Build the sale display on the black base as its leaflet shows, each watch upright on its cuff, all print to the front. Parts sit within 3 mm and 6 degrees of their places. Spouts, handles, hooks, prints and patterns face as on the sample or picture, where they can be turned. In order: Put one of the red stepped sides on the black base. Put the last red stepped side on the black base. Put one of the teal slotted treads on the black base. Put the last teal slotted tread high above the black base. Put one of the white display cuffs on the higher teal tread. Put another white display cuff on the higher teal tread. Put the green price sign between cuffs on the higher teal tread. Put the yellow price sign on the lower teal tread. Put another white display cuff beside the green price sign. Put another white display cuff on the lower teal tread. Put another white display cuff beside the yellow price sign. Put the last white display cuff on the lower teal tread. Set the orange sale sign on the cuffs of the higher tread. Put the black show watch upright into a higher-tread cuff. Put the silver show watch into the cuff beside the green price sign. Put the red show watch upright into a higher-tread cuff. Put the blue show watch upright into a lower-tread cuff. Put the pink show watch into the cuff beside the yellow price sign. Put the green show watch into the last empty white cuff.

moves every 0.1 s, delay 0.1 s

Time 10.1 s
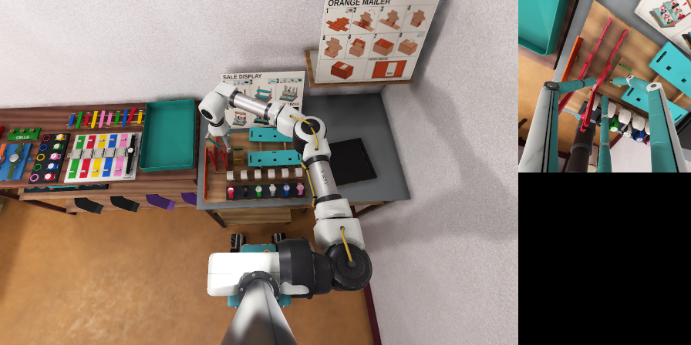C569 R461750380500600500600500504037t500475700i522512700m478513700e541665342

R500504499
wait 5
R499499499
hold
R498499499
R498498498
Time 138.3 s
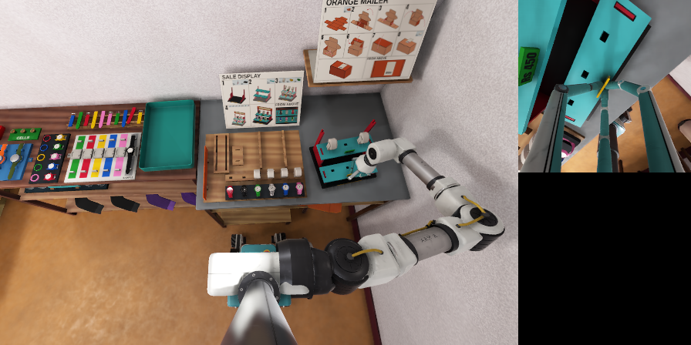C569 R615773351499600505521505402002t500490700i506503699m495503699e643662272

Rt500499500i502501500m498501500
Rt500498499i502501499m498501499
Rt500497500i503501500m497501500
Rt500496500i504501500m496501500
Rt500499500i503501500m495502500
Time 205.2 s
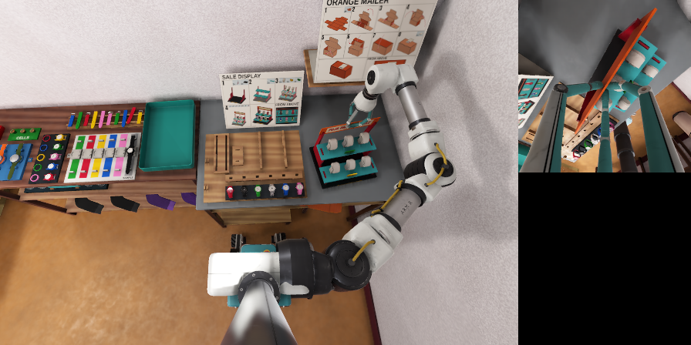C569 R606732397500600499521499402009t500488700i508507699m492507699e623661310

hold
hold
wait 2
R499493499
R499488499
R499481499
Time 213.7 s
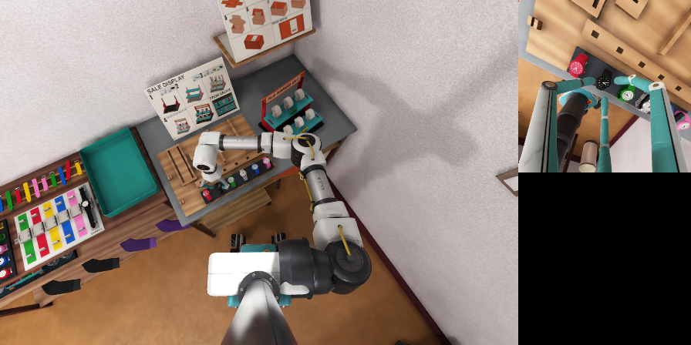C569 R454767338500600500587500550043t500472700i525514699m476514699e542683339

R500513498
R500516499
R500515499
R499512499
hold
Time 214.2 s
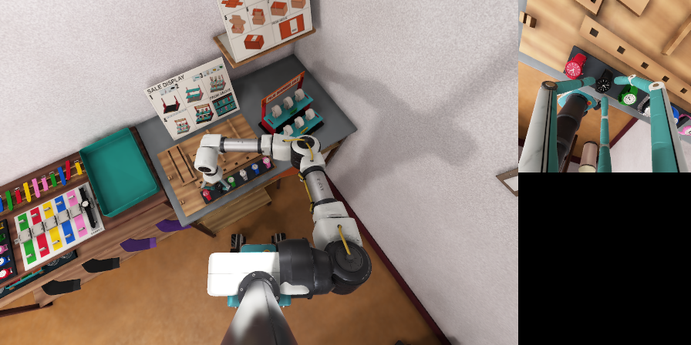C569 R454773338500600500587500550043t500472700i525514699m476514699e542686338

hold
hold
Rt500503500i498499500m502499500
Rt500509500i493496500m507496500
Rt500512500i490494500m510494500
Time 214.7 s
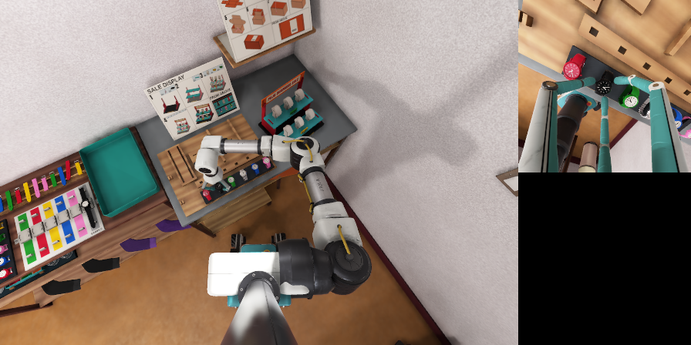C569 R454774338500600500587500550037t500476700i522513699m478513699e542686338

Rt500506500i490494500m510494500
Rt500503499i497498499m502498499
Rt500507496i493495496m507495496
Rt500512495i488492494m512492494
hold
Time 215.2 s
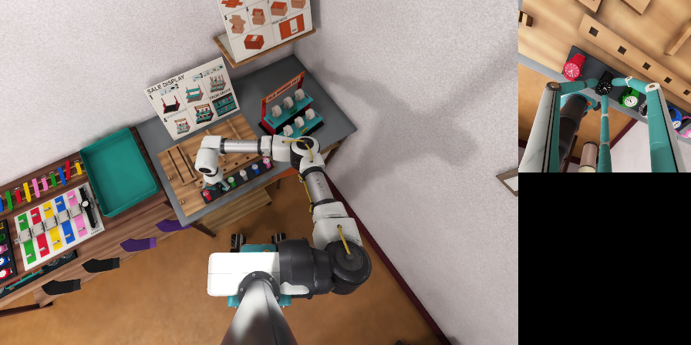C569 R454774338500600500587500550030t500479699i519512699m481512699e542686338

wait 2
R499494499i488491496
R499488499
R499480499
R500475500500502500500
R503472503501507501500
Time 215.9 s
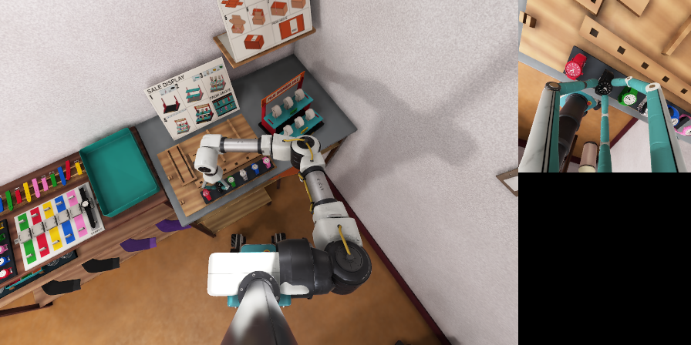C569 R454770338500600500587500550029t500480699i518511699m482511699e542683339

R507471508503514502500
R514469514504524504500
R521467521505532506500
R528464527505538509500
R534463531504541510500t500510498i489491496m511491496
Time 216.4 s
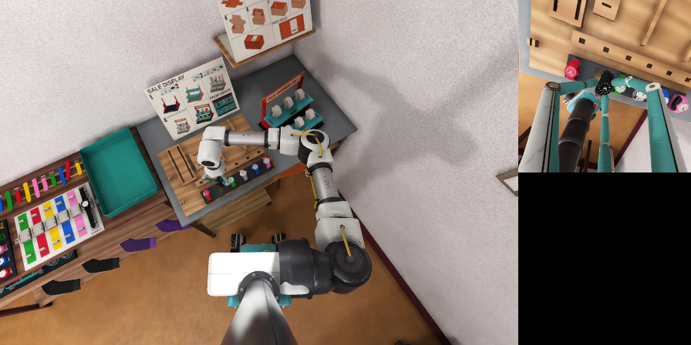C569 R458759343496600504596503527029t500480699i518511699m482511699e550679341

R539464533503543511500
R543465536503543512500
R547467538502543513500
R550469540501543514500
R554471542500542515500
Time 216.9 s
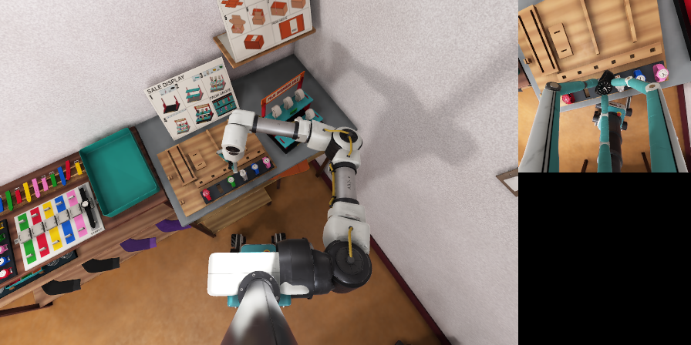C569 R476742361484597517589522460030t500479699i518511699m482511699e579674338

R556473544500542516500
R559476546499540517500
R560479546498540518500
R562483547497539518500
R562486548496538519500
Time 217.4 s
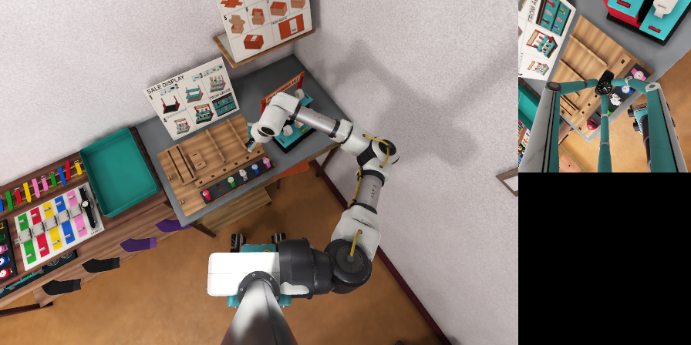C569 R500732381474592528542537417029t500479699i518511699m482511699e603674326

R561490549495537520500
R560494550495537522500
R556500550494538523500
R552505550493538523500
R543511549492537524500t500511497i490490496m510490496
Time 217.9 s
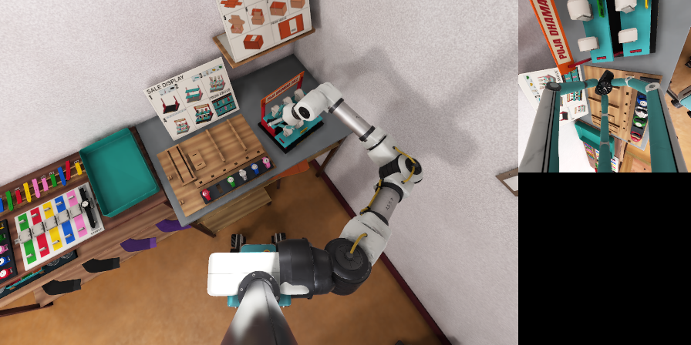C569 R526729404464585538479533408029t500479699i518511699m482511699e616679314

R535516547492535525500
R523522543492533525500
R512526539492530523500
R499529533494522518500
R490528526497514511500
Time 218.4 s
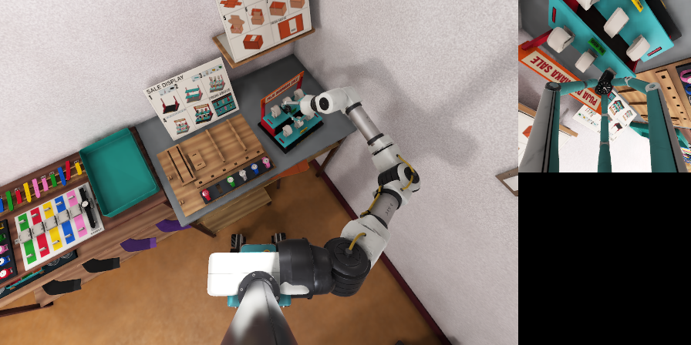C569 R537737424456576547430504429029t500479699i519511699m482511699e612688313

R488523518499507505500
R489515511
R493508505
R496503501
hold
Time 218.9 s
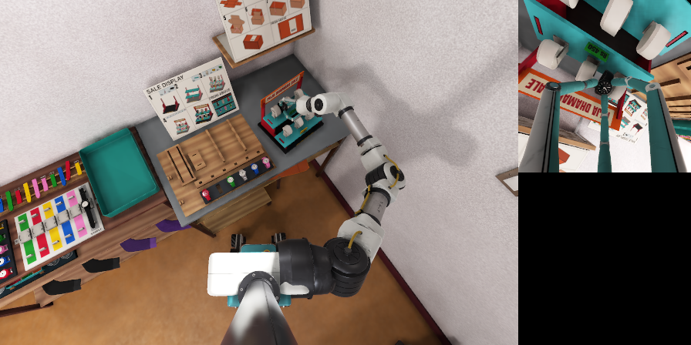C569 R534745431455574550424497435029t500479699i519511699m482511699e608691315

hold
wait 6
R499497498
hold
hold
hold
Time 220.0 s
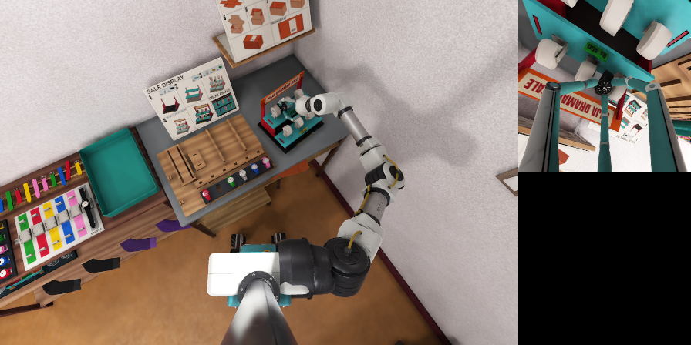C569 R534745431455574550424498435029t500479699i519511699m482511699e608691315

hold
R497499499500500501500
R495500498500499502500
R493500496
R492499494
R490498492500500501500
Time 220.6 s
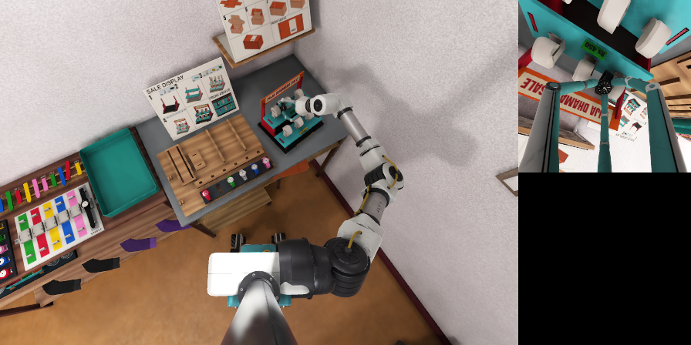C569 R532745430453573549424496435029t500479699i519511699m482511699e607692315

R489498491
R489498490
R489498491
R490499492
R492499493
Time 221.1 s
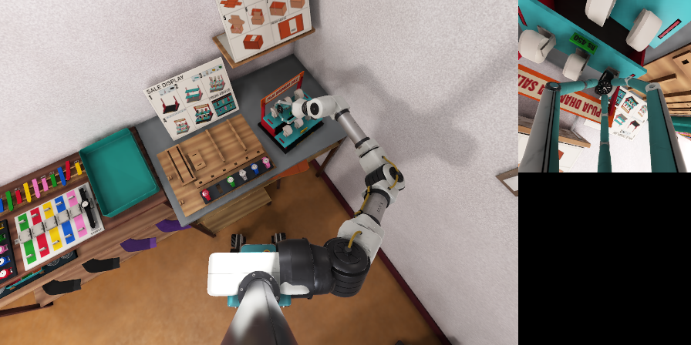C569 R528745427453573550424496435029t500479699i519510699m482511699e608693314

R494499495
hold
Ri491490496m509490496
hold
hold
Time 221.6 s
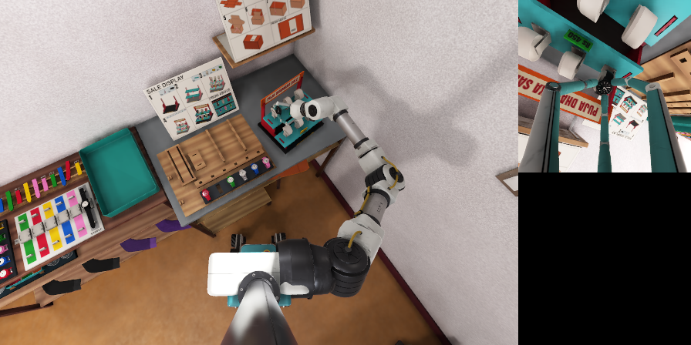C569 R527745426453573549424496435030t500479699i519510699m482511699e608693314

Rt500506498i495495498m504495498
Rt500501500i500501500m500501500
Rt500499500i501501500m499501500
Rt500498500i501501500m499501500
Rt500498500i502500500m498500500
Rt500497500i502501500m497501500
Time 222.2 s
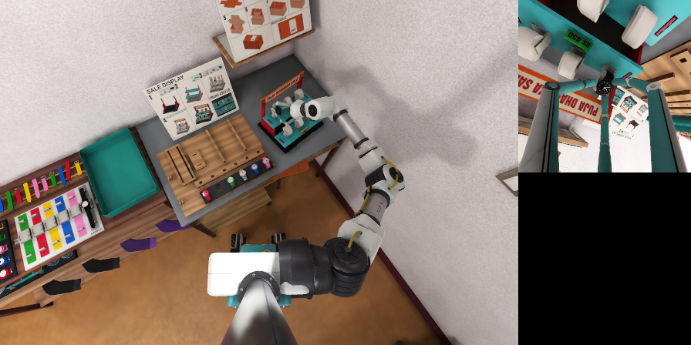C569 R527745426453573549424496435034t500476699i520512699m480512699e608693314

Ri502501500m498501500
Rt500498500i502501500m498501500
Rt500499500
Rt500499500i501501500
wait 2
R502494496
R505490493
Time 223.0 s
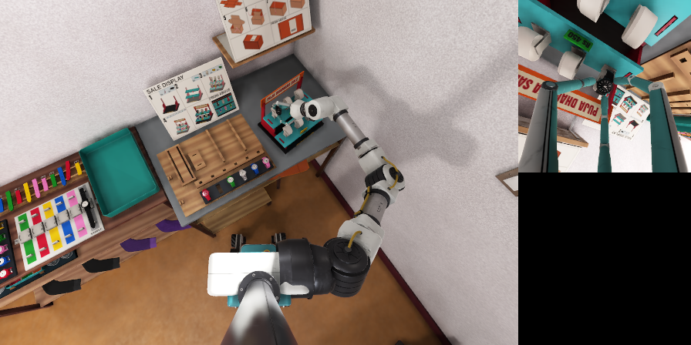C569 R527745425453573549424496435041t500473699i523513699m477513699e608693314

R507486490
R506486488t500499500i501501500m499501500
R500490485498500499500
R491495479497500498500
R480500469494501495500
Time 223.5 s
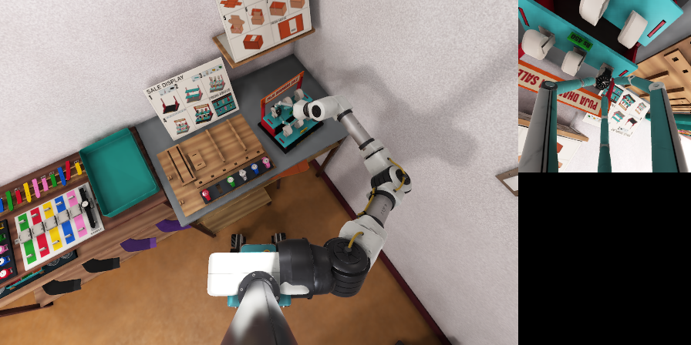C569 R529741421453574549424495435043t500472699i524514699m476514699e612691312

R470504459491502493500e498490507
R461507449487503490500
R454510441484503488500
R450513437480504485500
R448515437478506482500
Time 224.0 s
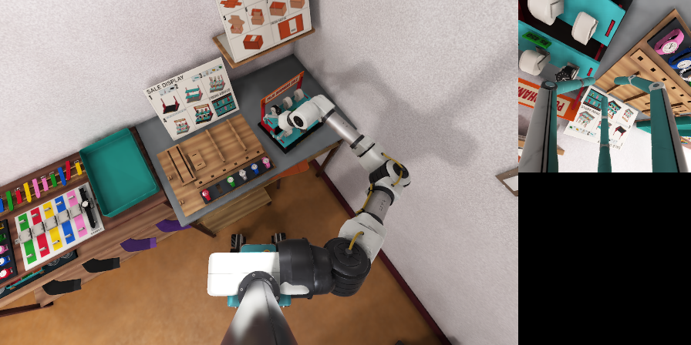C569 R515745401465586537421494438043t500472699i524514699m476514699e609687316

R448519438476507480500
R448523440476507480500
R448526441480506482500
R450527442484504485500
R455526445490502490500
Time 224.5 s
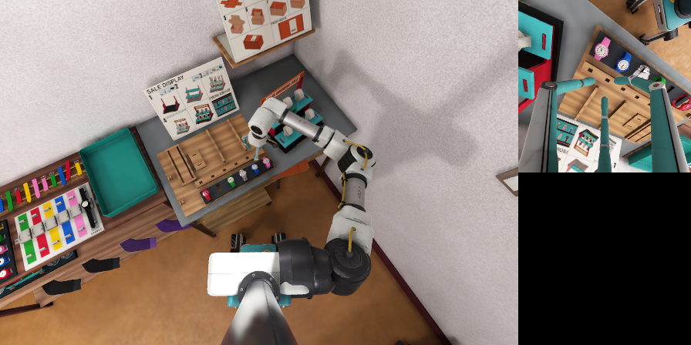C569 R495756373492599508415498448043t500472699i524514699m476514699e585688331

R461523452494502494500
R471518463497501497500
R480514474
R489512485
R494510493
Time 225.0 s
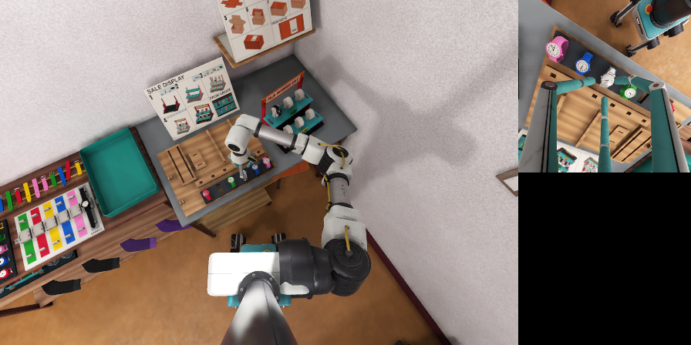C569 R482765355500600501414501449043t500472699i524514699m476514699e568694333

R498507498
hold
hold
hold
hold
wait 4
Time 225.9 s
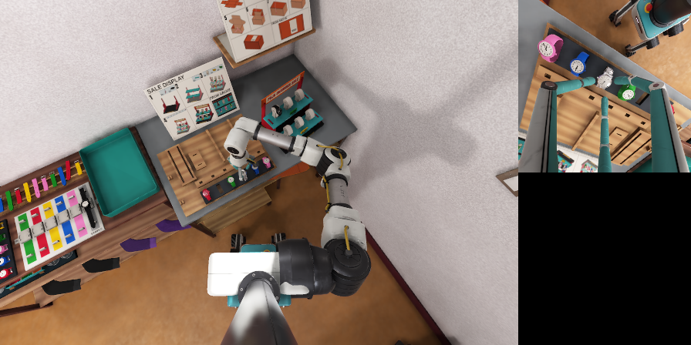C569 R482767355500600501414500449043t500472699i524514699m476514699e568695333

R499500499
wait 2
R499503498499500500500
R500507498
R500513498499500499500
R500516499
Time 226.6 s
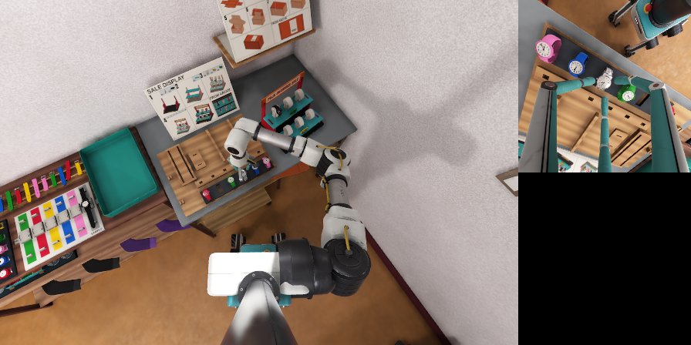C569 R482770355500600499414500449043t500472699i524514699m476514699e568697332

R499515499
R499511499
R499506499
hold
hold
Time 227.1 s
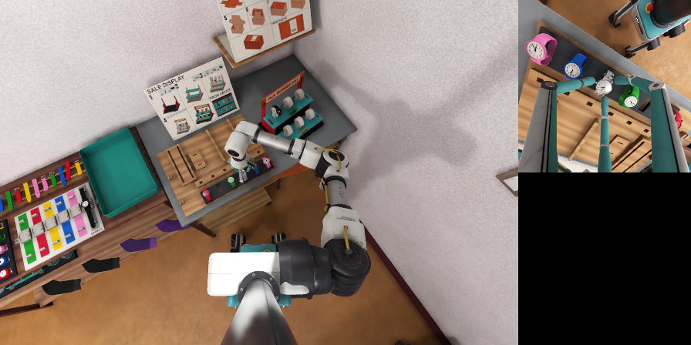C569 R482774355501600499414500449043t500472699i524514699m476514699e567698332

Rt500503500i498499500m501499500
Rt500508500i493496500m506496500
Rt500512500i490494500m509495500
Rt500511500i490494500m509495500
Rt500502499i498498499m501499499
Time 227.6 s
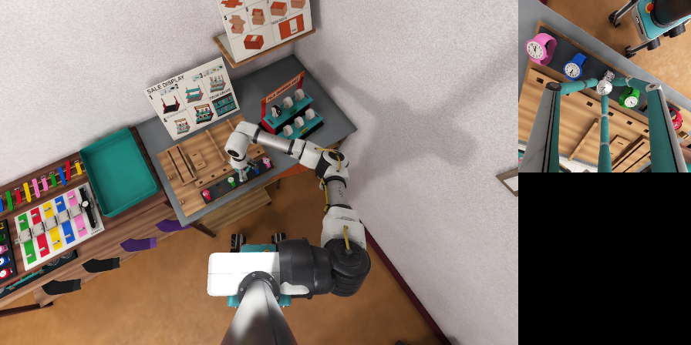C569 R482774355501600499414500449031t500479700i519512700m481512700e567698331

Rt500505497i493494496m506495497
Rt500510495i488491494m511492495
Rt500511496m512492496
hold
Ri489492496
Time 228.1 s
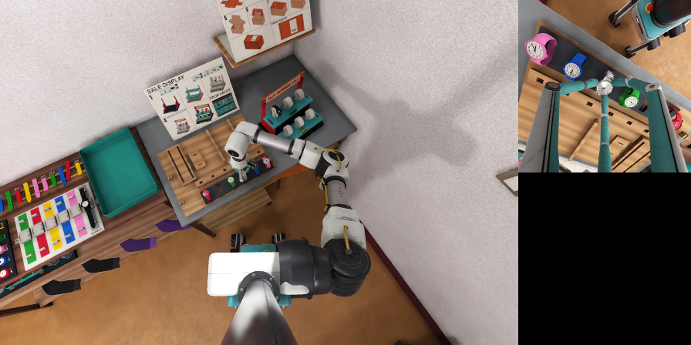C569 R482775355501600499414500449029t500479699i518511699m482511698e567698331

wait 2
R499494499
R499487499
R499479499
R500473501
R504468508501500501500
R510465518502500502500
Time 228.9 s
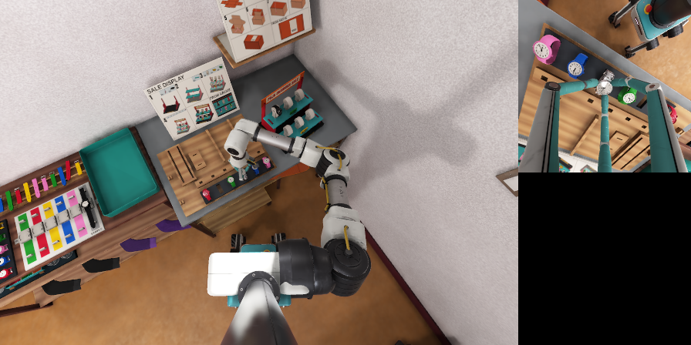C569 R482768355501600500414500449029t500479699i518511699m482511698e568695333

R521462530505499504500i489491496m510492496
R530458539507498506500
R541458545510497508500
R549460547512497510500
R555465547513497511500
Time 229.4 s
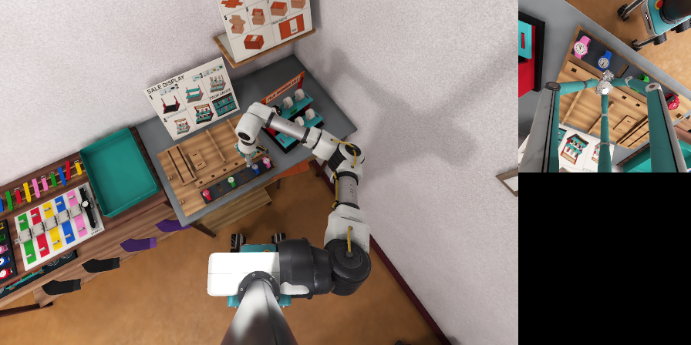C569 R491753368494600507415499448029t500479699i518511699m482511698e579688333

R558468548514497511500
R561473548515497511500e561488469
R562477548515496511500
R563481548516496511500
R563484549516497511500
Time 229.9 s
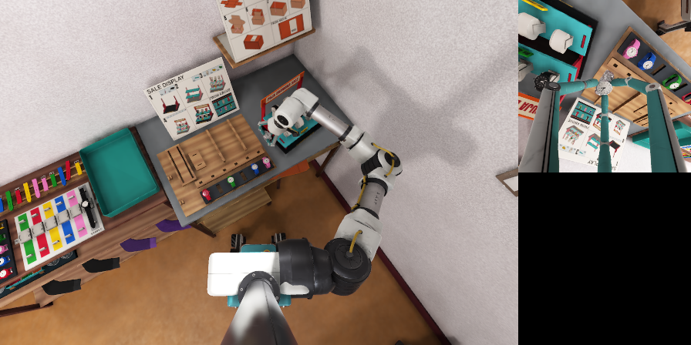C569 R515740391477594526418496443029t500479699i518511699m482511698e605682322

R562488550516497511500t500510498i489490496m510491497
R561491553516497511500
R558496556516497510500
R553501559515498509500
R542509561513499508500
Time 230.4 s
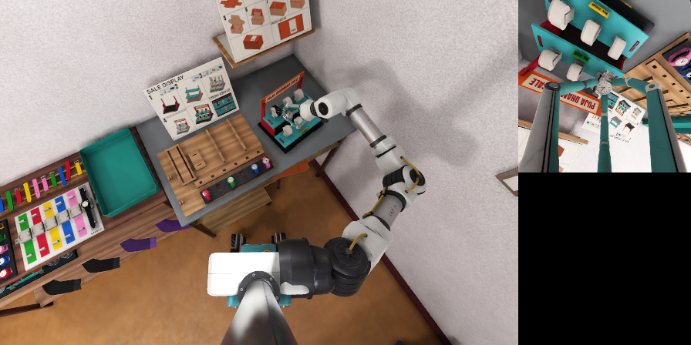C569 R540734415460580544422496438029t500478699i518510699m482510699e618684309

R528516560511499507500
R510523550508499504500
R495526538505500502500
R487521524
R486515514
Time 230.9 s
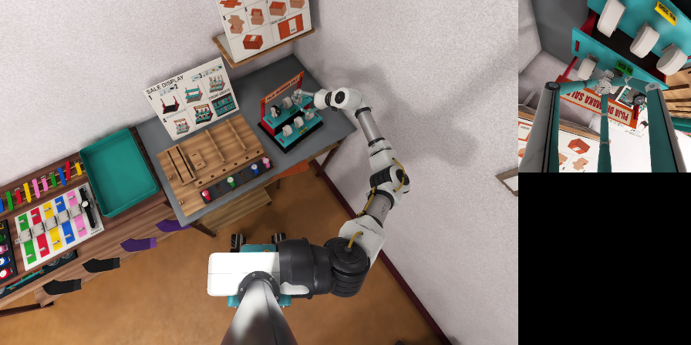C569 R551742440452569554424497435029t500478699i518510699m482510699e607693315

R491507506i490491496m509491496
hold
R498499499
hold
hold
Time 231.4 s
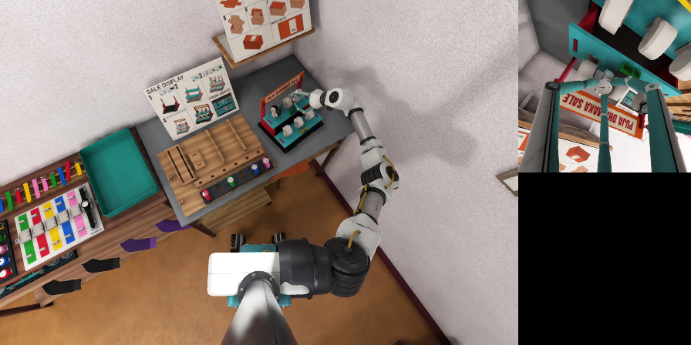C569 R549746443452569555423498436029t500478699i518510699m482510699e605694316

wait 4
R499497498
hold
hold
Rt500511497i491491497m508491497
R498498499
hold
hold
